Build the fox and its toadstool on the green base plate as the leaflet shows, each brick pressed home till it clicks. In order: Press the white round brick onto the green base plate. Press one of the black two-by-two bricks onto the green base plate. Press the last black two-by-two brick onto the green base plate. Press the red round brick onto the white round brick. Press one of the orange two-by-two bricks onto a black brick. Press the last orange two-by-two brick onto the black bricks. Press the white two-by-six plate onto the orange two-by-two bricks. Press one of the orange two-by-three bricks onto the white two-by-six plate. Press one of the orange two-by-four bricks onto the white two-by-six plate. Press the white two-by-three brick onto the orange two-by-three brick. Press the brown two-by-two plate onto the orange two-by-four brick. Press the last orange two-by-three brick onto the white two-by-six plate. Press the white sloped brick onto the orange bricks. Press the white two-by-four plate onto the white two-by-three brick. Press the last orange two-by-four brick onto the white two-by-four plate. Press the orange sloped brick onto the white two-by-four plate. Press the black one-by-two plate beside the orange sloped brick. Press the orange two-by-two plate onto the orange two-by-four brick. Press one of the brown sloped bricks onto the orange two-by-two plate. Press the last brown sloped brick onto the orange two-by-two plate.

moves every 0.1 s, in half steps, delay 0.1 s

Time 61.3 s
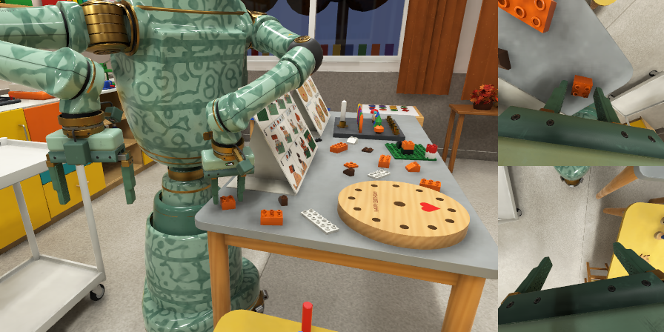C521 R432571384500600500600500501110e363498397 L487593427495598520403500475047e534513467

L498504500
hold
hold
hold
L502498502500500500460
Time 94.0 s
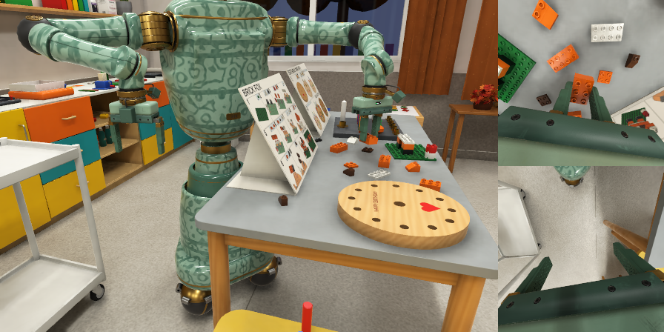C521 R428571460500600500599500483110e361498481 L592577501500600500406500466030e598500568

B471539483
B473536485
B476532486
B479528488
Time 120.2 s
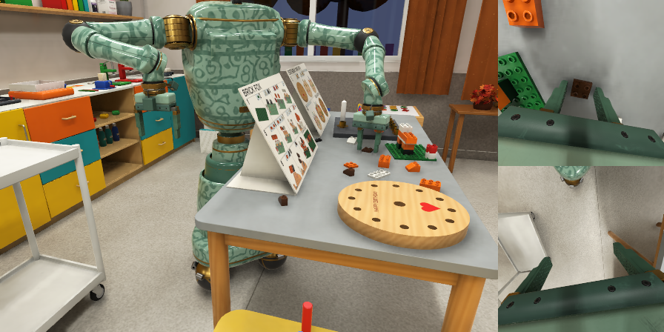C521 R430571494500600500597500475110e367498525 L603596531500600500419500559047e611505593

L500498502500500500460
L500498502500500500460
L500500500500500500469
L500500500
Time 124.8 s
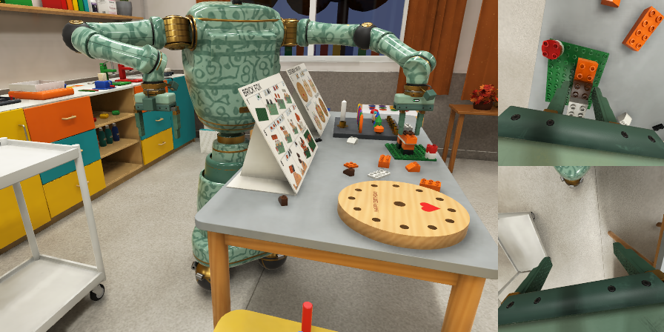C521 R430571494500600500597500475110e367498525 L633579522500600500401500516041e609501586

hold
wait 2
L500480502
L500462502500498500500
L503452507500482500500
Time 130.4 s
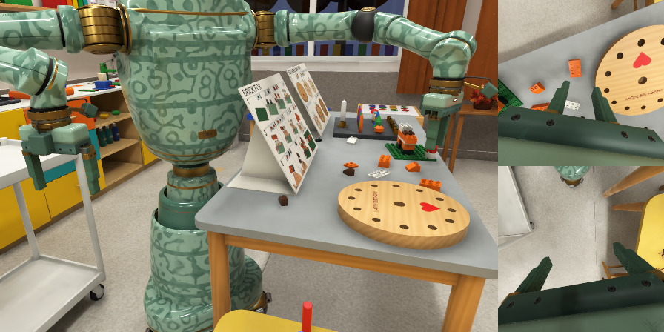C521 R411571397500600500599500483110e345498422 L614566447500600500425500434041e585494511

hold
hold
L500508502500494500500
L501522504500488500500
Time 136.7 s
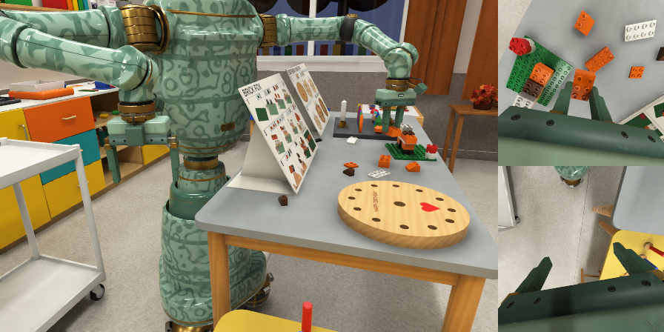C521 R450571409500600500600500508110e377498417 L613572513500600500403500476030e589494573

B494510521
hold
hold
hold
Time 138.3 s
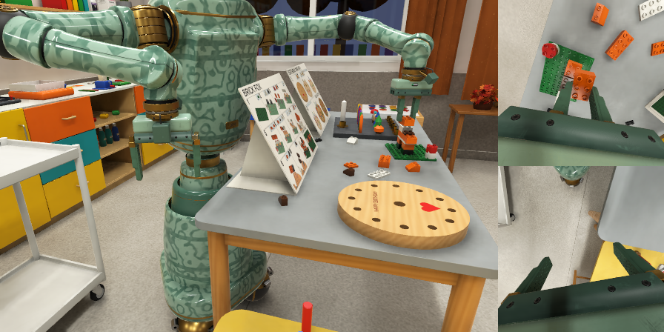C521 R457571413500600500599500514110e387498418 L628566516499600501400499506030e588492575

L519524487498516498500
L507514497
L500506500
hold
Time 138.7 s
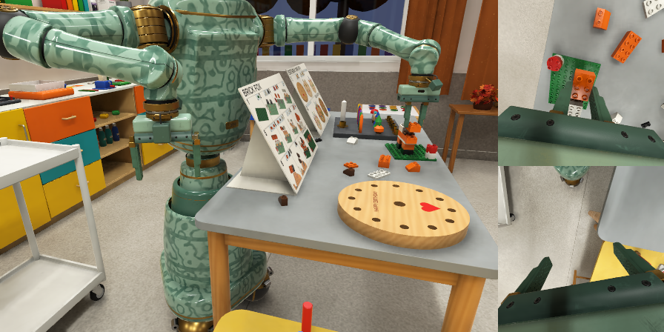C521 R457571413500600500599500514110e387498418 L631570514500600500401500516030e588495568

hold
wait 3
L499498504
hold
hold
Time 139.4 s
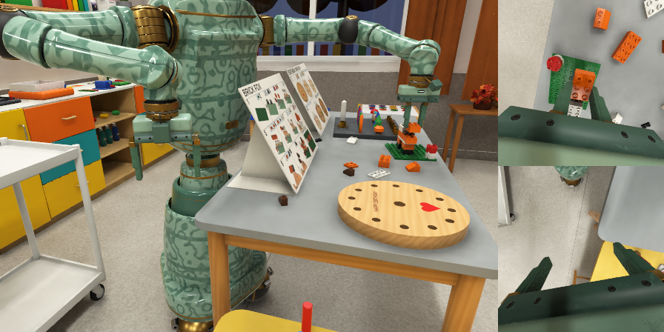C521 R457571413500600500599500514110e387498418 L631570514500600500401500516030e588496568

L500500500
hold
hold
L500502500
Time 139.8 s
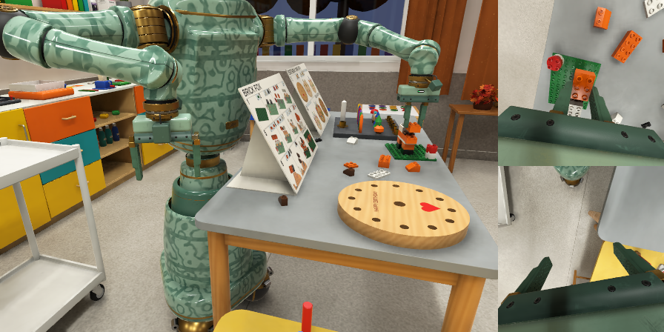C521 R457571413500600500599500514110e387498418 L631571514500600500401500516030e588496568

L500508498
L500514498
L498520500
L498520502
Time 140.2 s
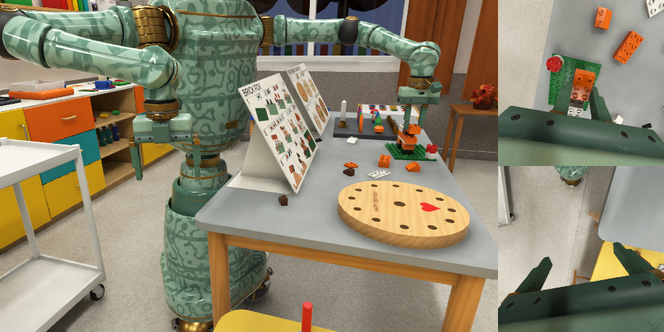C521 R457571413500600500599500514110e387498418 L631572514500600500401500516030e588497568

L500516502
L500518502
L500520500
L500520500
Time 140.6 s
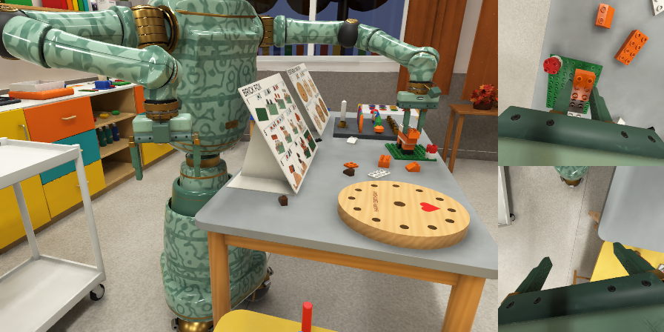C521 R457571413500600500599500514110e387498418 L631576514500600500401500516030e588499567

L500514502
L500508502
L500502502
hold
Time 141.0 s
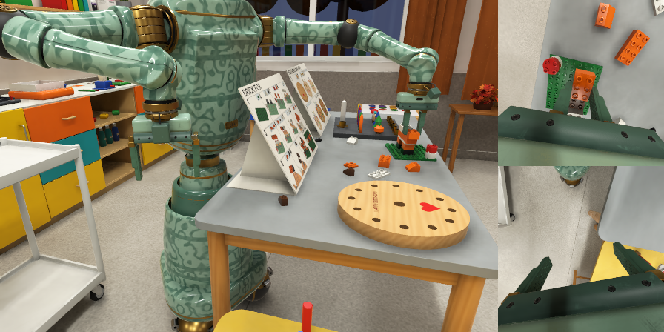C521 R457571413500600500599500514110e387498418 L631576514500600500401500516030e588499567

hold
L500500500500500500500
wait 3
L500500500500500500510
hold
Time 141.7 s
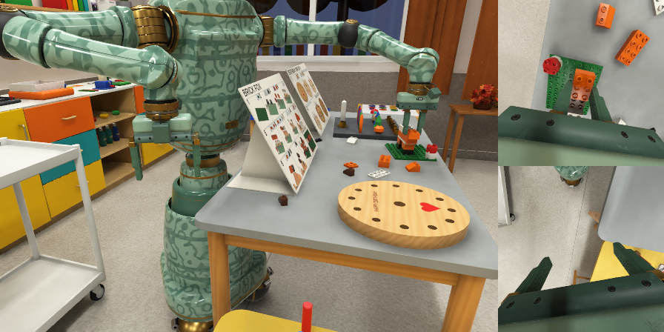C521 R457571413500600500599500514110e387498418 L631576514500600500401500516030e588499567

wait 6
L498498500
hold
hold
L500482502
L500462502500498500500
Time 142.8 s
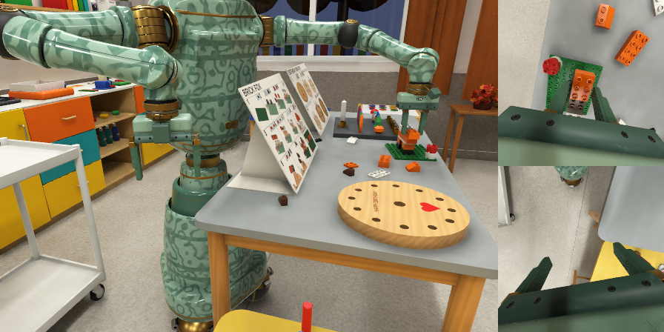C521 R457571413500600500599500514110e387498418 L631576514500600500401500516040e588499567

L492444509500488500500
L487438518500472500507
L479458529500456500500
L472488534500444500500
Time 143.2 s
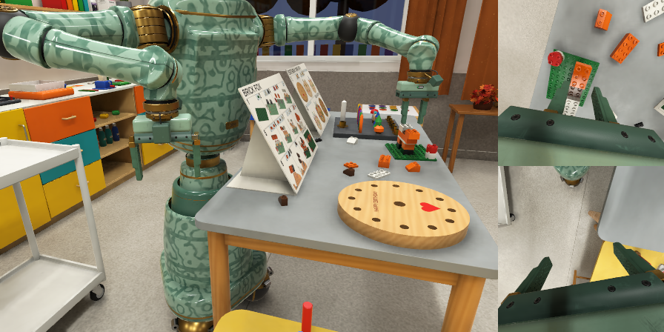C521 R457571413500600500599500514110e387498418 L630567515500600500400500509040e588493572

L469508535502440500500
L469516535502438502500
L471518536500438502500
L471518536500438500500
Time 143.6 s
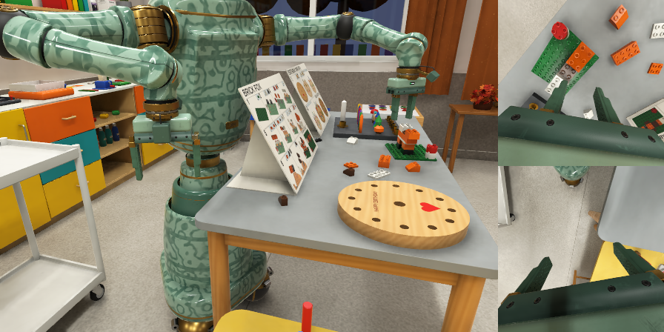C521 R457571413500600500599500514110e387498418 L624566523500600500407500463047e588492582

L471520536500438500500
L469520535500440500500
L469520535500440500500
L470520533500438500500
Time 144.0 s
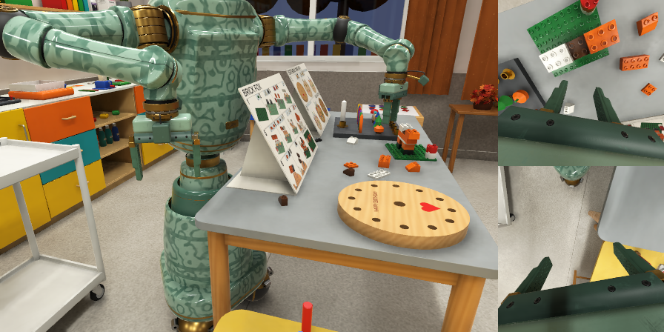C521 R457571413500600500599500514110e387498418 L618570530500600500433500426047e586495592

L470520533500438500500
L472518534500438500500
L471520536502438502500
L471520536500438502500
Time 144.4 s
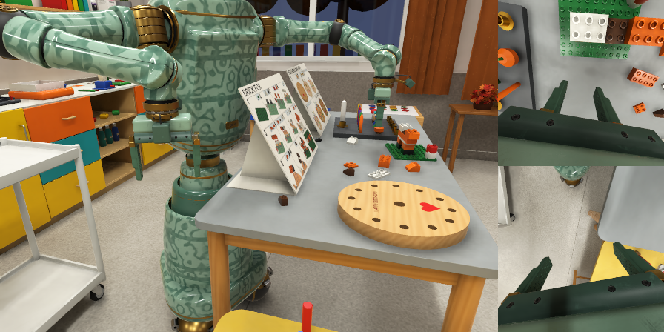C521 R457571413500600500599500514110e387498418 L611575537501600500473500404047e584497600

L469520535500438500500
L469520535500438500500e487500530
L470520533500438500500e484504532
L472518534500440500500e485506530
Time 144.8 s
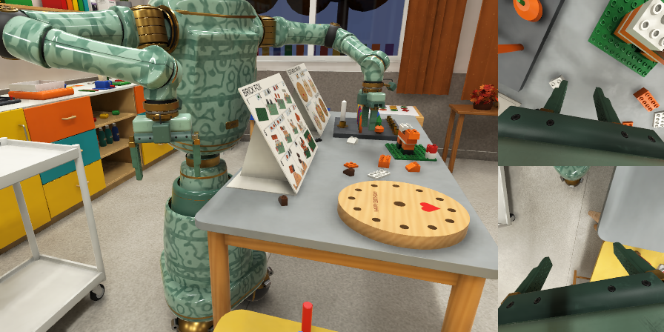C521 R457571413500600500599500514110e387498418 L605579545500600500519500402047e580499608

L471520536502440500500
L472520532500440500500
L475520528500446500500
L482518523500456500500
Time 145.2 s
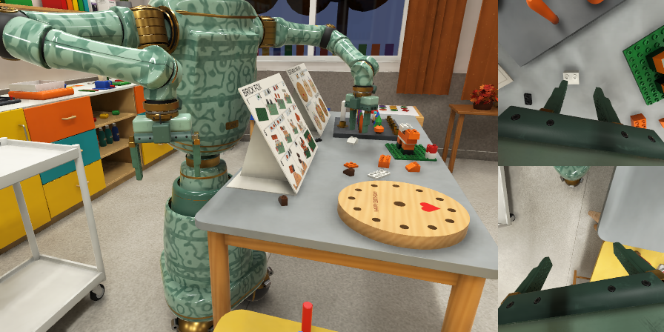C521 R457571413500600500599500514110e387499418 L599584552500600500560500420047e577501615

L489516514500474502500
L495510505500488500500
L498504502500496500500
hold
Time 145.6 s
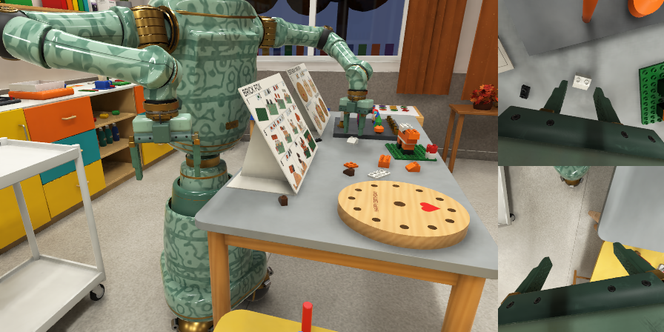C521 R457571413500600500599500514110e387499418 L596587555500600500576500435047e575502617

L500500500
hold
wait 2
L500504500500504500500
L500512498500506500500
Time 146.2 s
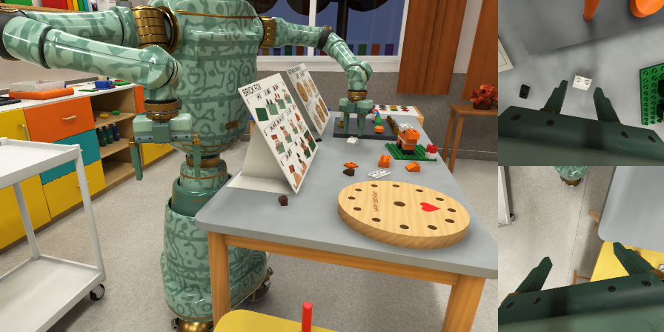C521 R457571413500600500599500514110e387499418 L596587555500600500576500436047e575502617

L500518498
L498522500500502500500
L498522502
L500522502
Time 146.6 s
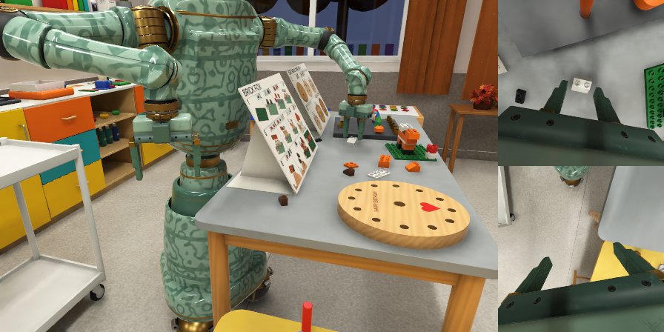C521 R457571413500600500599500514110e387499418 L596592555500600500575500433047e576503615

L500516500
L500508500
L500502500
hold
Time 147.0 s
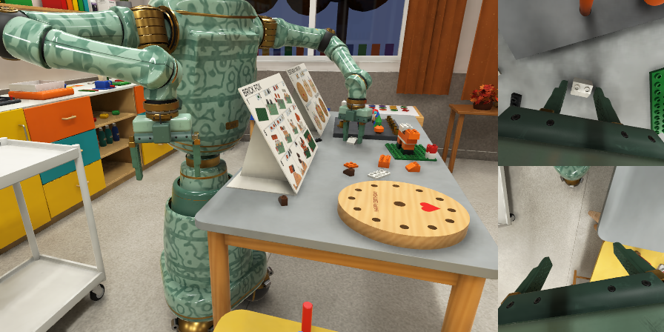C521 R457571413500600500599500514110e387499418 L596595555500600500575500433047e577504614

hold
L498500500500500500460
L498500500500500500460
L500500502500500500460
L500498502500500500490
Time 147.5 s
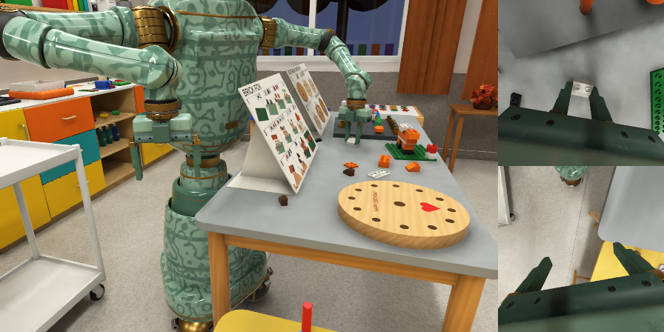C521 R457571413500600500599500514110e387499418 L596595555500600500575500433031e577504614

L500498500500500500490
L500500500500500500490
L500500500
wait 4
L500480500
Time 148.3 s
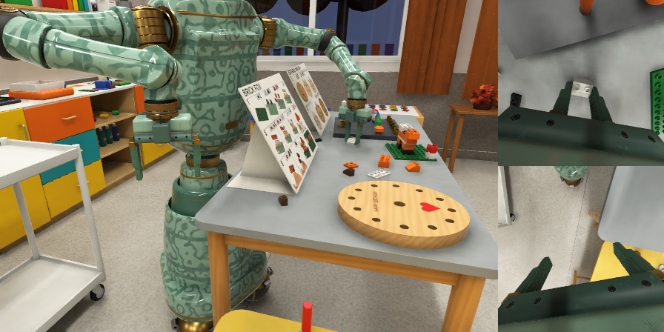C521 R457571413500600500599500514110e387499418 L596595555500600500575500433031e577504614

L500462498500504500500
L508452489500522500500
L518452479500542500500
L524460470500554500500
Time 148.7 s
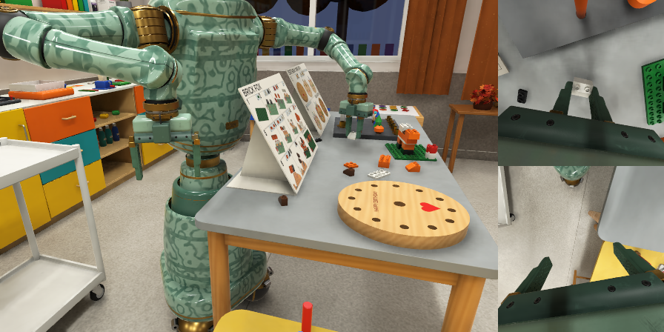C521 R457571413500600500599500514110e387499418 L597588554500600500570500429031e576502615

L524470466500558500500
L526474466500560500500e518488467
L529476464500560500500e518486465
L529478464500560500500e519488461
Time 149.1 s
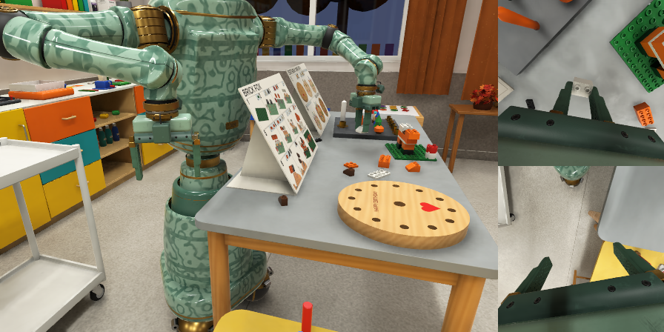C521 R457571413500600500599500514110e387498418 L602581547500600500534500406031e579500610

L529480463500560500500e517490464
L529480464500560498500e515488464
L527478464500560498500
L527478464500562500500
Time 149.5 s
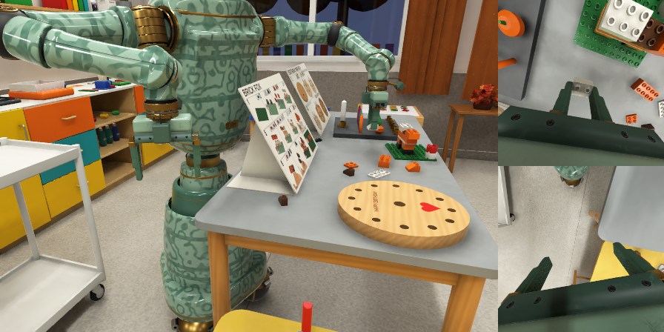C521 R457571413500600500599500514110e387498418 L609577539500600500490500400031e583498602

L529478463498562500500
L529478463498560500500
L527478464500560500500
L527478464500560500500
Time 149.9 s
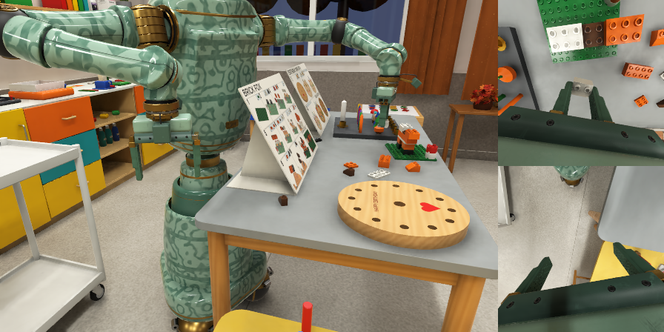C521 R457571413500600500599500514110e387498418 L615572531500600500447500415031e586495593

L529480464500560500500
L529480463500562500500
L529478464500562500500
L527478464498560500500
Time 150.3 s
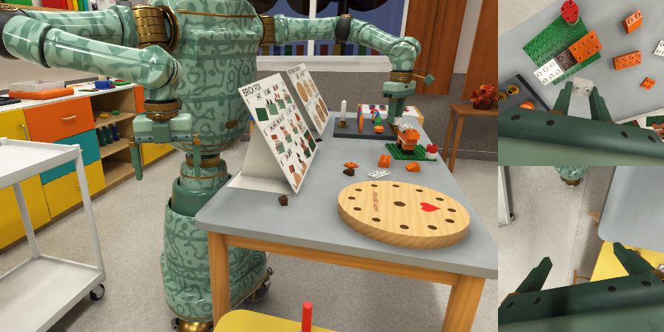C521 R457571413500600500599500514110e387498418 L621568523500600500415500447031e588493584

L529480464498560498500
L529486463500560498500
L527494462500558500500
L522512469500548500500
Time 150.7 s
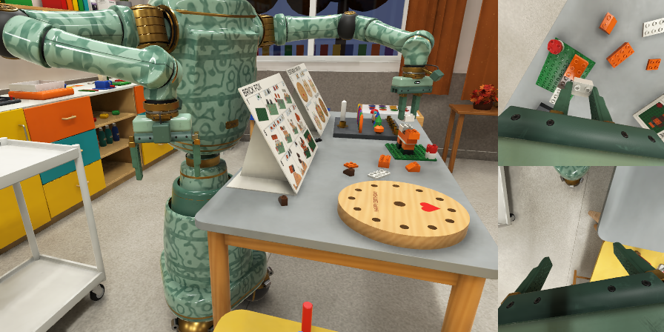C521 R457571413500600500599500514110e387498418 L627564515500600500401500489031e588492573

L515530482500532500500
L507528493498516500500
L502518498
L500506500
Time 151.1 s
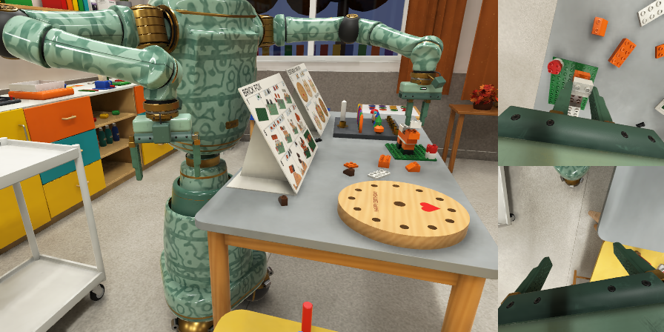C521 R457571413500600500599500514110e387498418 L631568511500600501401499514031e588495565

hold
hold
hold
L500504502
L500506500
